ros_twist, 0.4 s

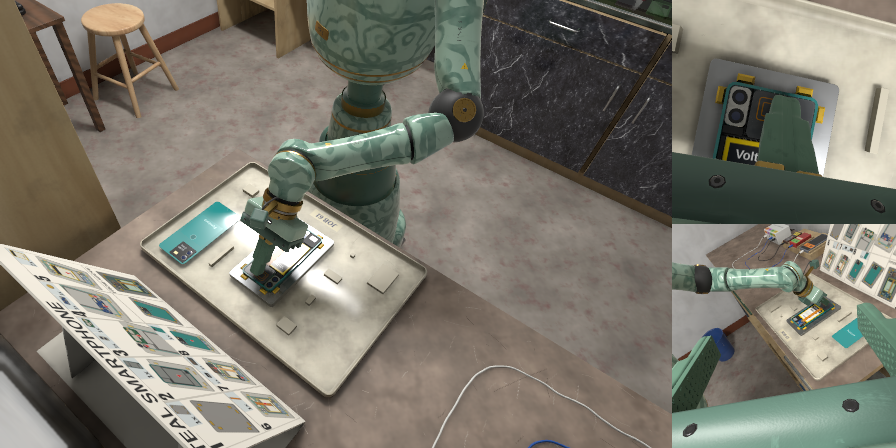R 403 -71 436, 4 96 -29, 99 -7 -10, 110. L 507 421 38, 48 19 -86, 38 -93 0, 0. Camera 662 890 748, -36 -53 -77, -86 50 6

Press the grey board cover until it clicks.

right_twist: {linear: {x: 0.001, y: 0.000, z: 0.000}, angular: {x: 0.00, y: 0.00, z: 0.00}}
right_gripper: {position: 0.110}
left_twist: {linear: {x: 0.001, y: -0.001, z: 0.050}, angular: {x: 0.00, y: 0.00, z: 0.00}}
left_gripper: {position: 0.000}
